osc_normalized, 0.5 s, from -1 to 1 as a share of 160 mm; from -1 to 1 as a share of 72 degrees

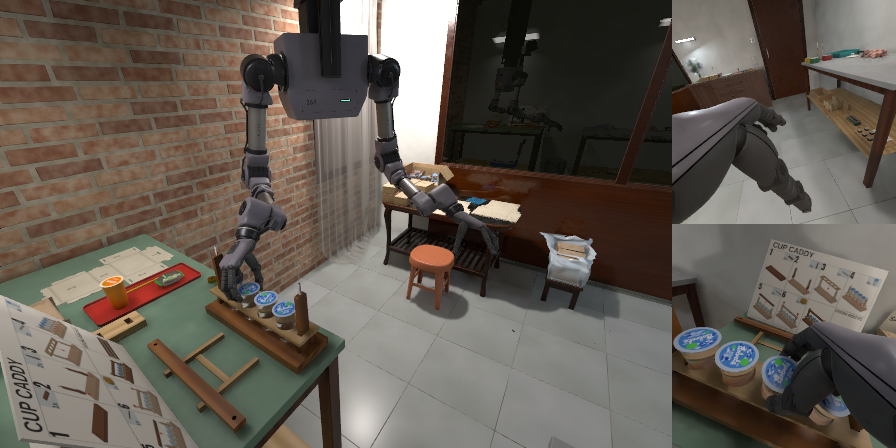R 438 -368 904, 37 14 -92, 54 -84 9, 52, tips 14 12 125, 23 80 125, 5 78 125, -12 42 56, -28 39 51. L 458 353 874, 44 -22 -87, -75 -62 -23, 96, tips 15 12 123, 26 -105 124, 5 -106 125, -16 -106 122, -40 -102 103. Base. Camera 1137 -369 1380, -86 31 -40, 35 94 -3

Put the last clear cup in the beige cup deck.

[0.084, -0.084, 0.293, 0.005, 0.008, 0.000, -0.44, -0.001, -0.061, 0.001, 0.007, 0.062, 0.000, 0.000, 0.076, 0.002, -0.001, -0.004, 0.030, -0.002, -0.004, 0.020, 0.000, 0.000, 0.000, 0.000, 0.000, 0.000, -1.00, 0.000, 0.000, 0.000, 0.000, 0.000, 0.000, 0.000, 0.000, 0.000, 0.000, 0.000, 0.000, 0.000, 0.000, 0.000, 0.000, 0.000, 0.000]
